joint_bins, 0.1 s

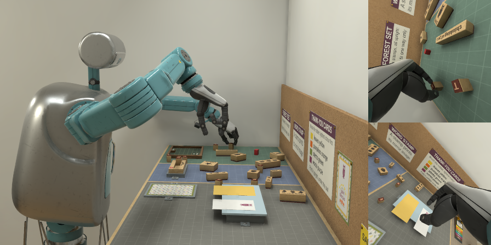R joints 138 65 -91 127 84 -97 75, 463 -283 1065, 0 0 -100, 96 -27 0, 17, tips 15 24 124, 16 69 126, 6 44 74. L joints 99 53 -89 73 74 -42 -24, 714 390 883, 33 38 -87, -76 65 0, 11, tips 15 -29 125, 15 -66 126, 6 -43 74. Torso joints 192. Base. Camera 183 -1416 1276, 17 97 -16, 99 -17 0

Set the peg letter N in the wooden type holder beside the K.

128 128 128 128 128 128 128 47 128 128 128 128 128 128 128 128 128 128 128 128 128 128 128 128 13 128 127 128 128 130 128 128 128 128 128 128 128 128
